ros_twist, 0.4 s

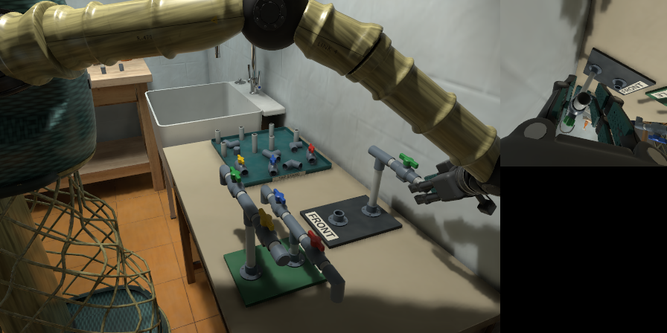R 912 -503 190, 17 75 -64, -97 0 -25, 36. Base. Camera 278 -1031 653, 30 82 -48, 94 -35 -2

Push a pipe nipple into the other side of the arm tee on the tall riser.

twist: {linear: {x: -0.003, y: -0.011, z: 0.026}, angular: {x: 0.00, y: 0.00, z: 0.00}}
gripper: {position: 0.036}
cmd_vel: {linear: {x: 0.000, y: 0.000}, angular: {z: 0.000}}
